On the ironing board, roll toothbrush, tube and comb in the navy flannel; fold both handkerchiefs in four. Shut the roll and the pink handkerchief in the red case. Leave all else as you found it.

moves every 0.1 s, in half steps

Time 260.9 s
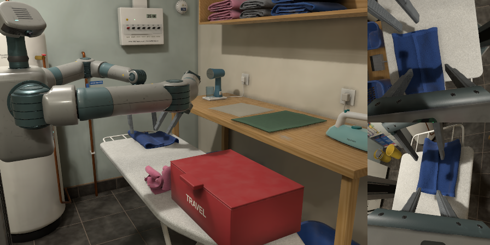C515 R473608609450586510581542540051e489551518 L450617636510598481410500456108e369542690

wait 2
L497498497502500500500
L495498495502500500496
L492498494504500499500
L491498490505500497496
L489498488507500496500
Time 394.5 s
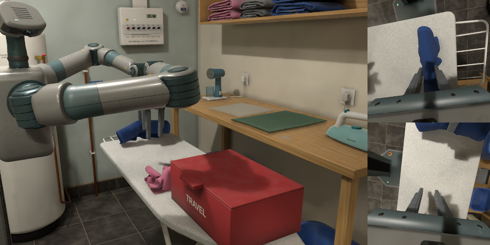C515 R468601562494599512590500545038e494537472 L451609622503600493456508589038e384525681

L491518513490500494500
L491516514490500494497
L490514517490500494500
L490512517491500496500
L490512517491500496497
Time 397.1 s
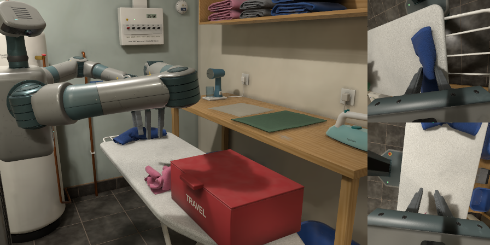C515 R468601562494599512590500545038e494537472 L444621635515594469458535584037e359541693

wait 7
L498500500500500500510
L498500500500500500506
hold
hold
hold
hold
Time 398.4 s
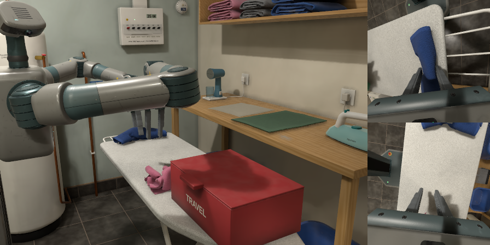C515 R468601562494599512590500545038e494537472 L444621636515594469458535584044e359541693

L500498498504500501512
L501498496514500505500
L501496496520500507515
L501488494523500511500
L501480496521498509500
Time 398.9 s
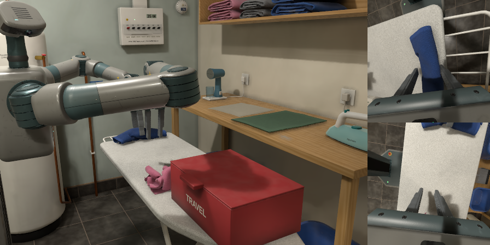C515 R468601562494599512590500545038e494537472 L444621635512596476457526586071e363539692

L499470496516496508500e537462483
L500464498512492505500
L498462499507492504500
L498462500505492505504
L498462500505492505500
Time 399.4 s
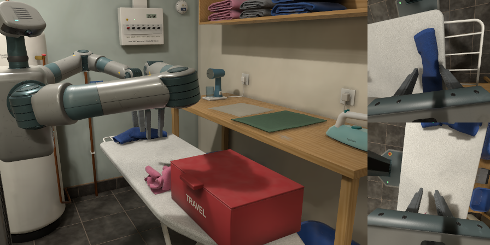C515 R468601562494599512590500545038e494537472 L444615635508599485452517586074e368532689

L498462499505490505497
L499462496503484505500
L502464491501478504497
L505466486499476504496
L508468482499474504497
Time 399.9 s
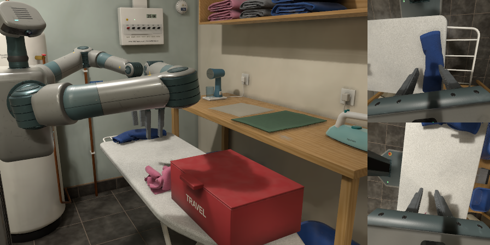C515 R468601562494599512590500545038e494537472 L445608635507599487443514581067e369528688

L511472479499476504497
L514476474499476502497
L514478472499478502496e529478483
L515480470499480502500
L515482470499482502500
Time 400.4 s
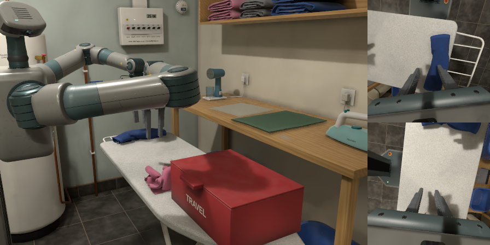C515 R468601562494599512590500545038e494537472 L448603630506599488430513570060e374523685

L515484470499482502497
L517488467499484502500
L517488467498484500497
L517490467500484500500
L517490467500484500496
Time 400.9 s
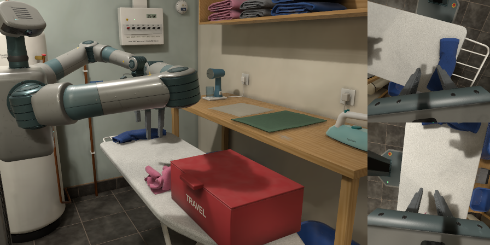C515 R468601562494599512590500545038e494537472 L451601624506599488422513562054e379521682

L517492467500484502500
L514494472499486502500
L510496481
hold
L499498496
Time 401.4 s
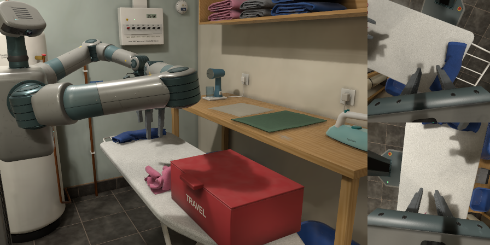C515 R468601562494599512590500545038e494537472 L454600619506599488417512555050e383519679

hold
hold
hold
hold
hold
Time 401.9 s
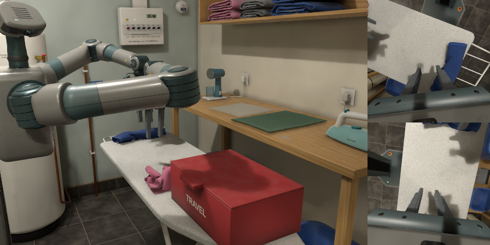C515 R468601562494599512590500545038e494537472 L454600619506599488417512555050e383520679

hold
hold
hold
hold
hold
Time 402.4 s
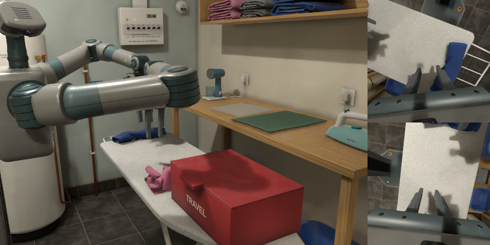C515 R468601562494599512590500545038e494537472 L454600619506599488417512555050e383520679

hold
R503496495500502500500
R512496489
R522494478498506500500
R532494470496508499497
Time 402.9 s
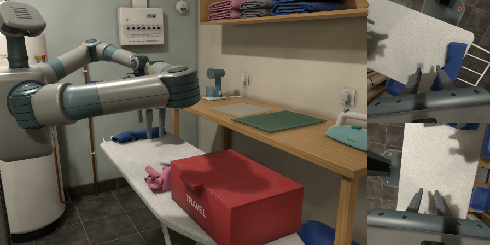C515 R470601561494599512590500544038e494537470 L454600619506599487417512555050e383520679

R542492459496512499500
R550494453496512499496
R554494450496514499500
R555496448494514499497
R557496447493516498500e492498457
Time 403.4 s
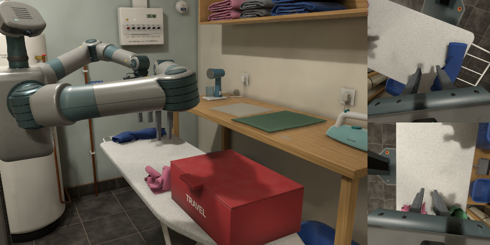C515 R479600552495599510593501536030e492538461 L454600619506599488417512555050e383520679

R557498447493516498500e491496461
R555500446493516498500
R555502446491518498500
R555508446491520496500
R553514448491522496500
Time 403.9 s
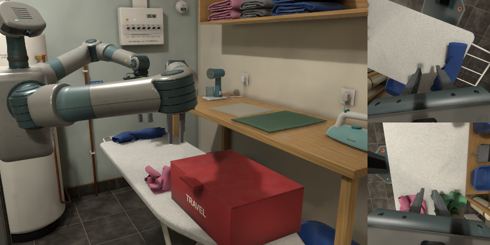C515 R491600542497600505597501525030e490537453 L454600619506599488417512555050e383520679

R548518451493522496500
R541520457493518496500
R531518466495514497500
R523514474495510497500
hold
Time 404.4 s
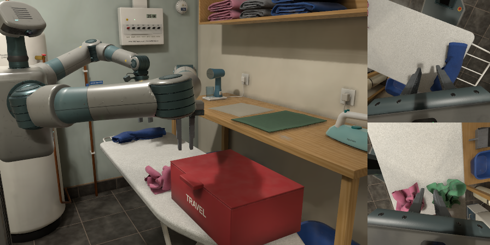C515 R499604534499600501599500513030e489539448 L454600619506599488417512555050e383520679

R504502493
hold
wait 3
R498498500
R497498503
hold
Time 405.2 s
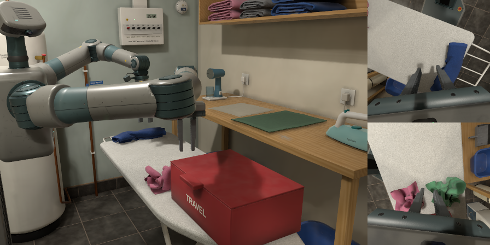C515 R500605533500600500599500512030e489539448 L454600619506599488417512555050e383520679

hold
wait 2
R498502500500502500500
R496508501500504500500
R496516501500508500500
R494522501500510500500
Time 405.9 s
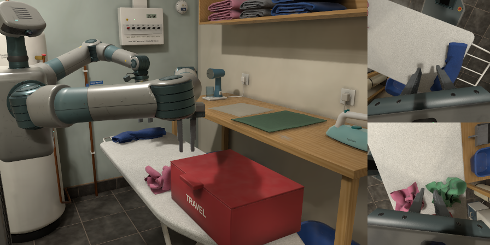C515 R500606533500600500600500510030e489540448 L454600619506599488417512555050e383520679

R494528501500512500500
R494534501500512500500e503512503
R494538501500514500500
R494538499500514500500
R494540501500512500500
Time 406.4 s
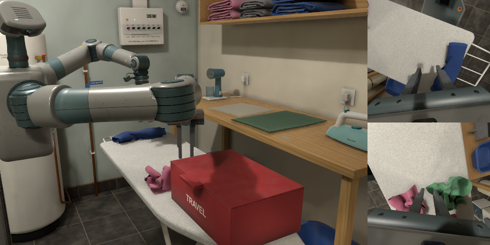C515 R499613533500600500600500501030e490543449 L454600619506599488417512555050e383519679

R496540501500510500500
R498540500
R498538500
R498536499
R498530499
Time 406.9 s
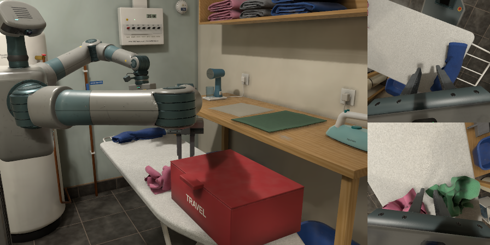C515 R499621533500600500600500497030e490547449 L454600619506599488417512555050e383519679

R498524499
R498518500
R498510500
hold
R498500500500500500497
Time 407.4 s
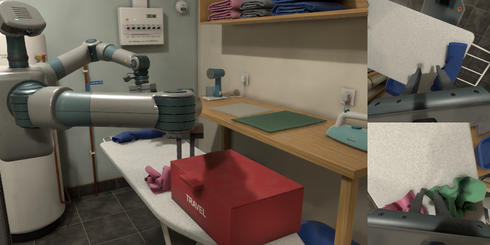C515 R499625533500600500600500497030e490549449 L454600619506599488417512555050e383519679

hold
hold
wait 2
R498498499
R498500499500500500503
R498502499
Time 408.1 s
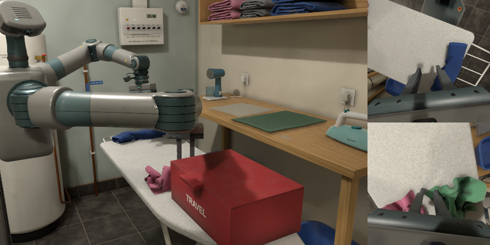C515 R499625533499600500600501497030e490549449 L454600619506599488417512555050e383519679

R498504500
R498506500502500500497
R498506500
hold
hold
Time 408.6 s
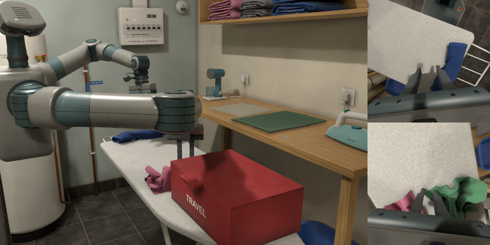C515 R499626533500600501600500497027e490549449 L454600619506599488417512555050e383519679

hold
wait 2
R498502499498500500496
hold
hold
R498504499
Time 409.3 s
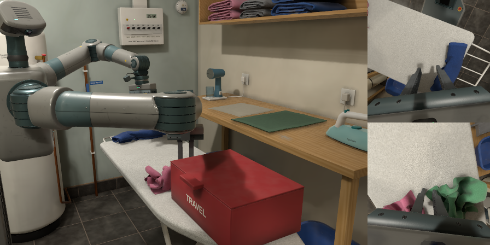C515 R499626533500600500600500497024e490549449 L454600619506599488417512555050e384519679

R498502499500500500493
R500502498
hold
R498504499
R498504499500500500494
hold
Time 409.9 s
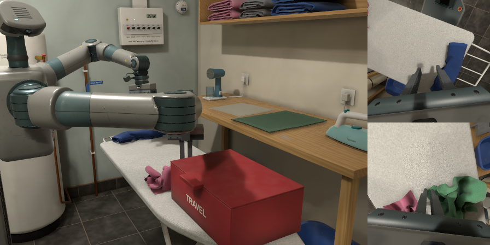C515 R499626533500600500600500497011e490549449 L454600619506599488417512555050e383519679

R498502499
hold
R498504499500500502496
R500504498
hold
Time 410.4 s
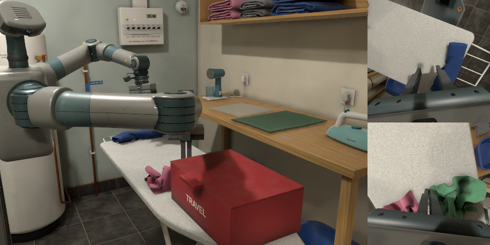C515 R499626533500600501600500497005e490549449 L454600619506599488417512555050e383519679

R498502499
R498502499498500500495
R500504498
hold
R500502498500500500500
hold
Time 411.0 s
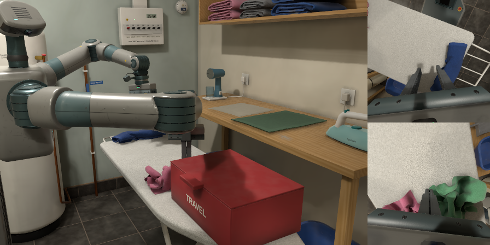C515 R499626533500600500600500497001e490550449 L454600619506599488417512555050e383519679

hold
R498504499
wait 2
R500492498
R500482498
R502464500
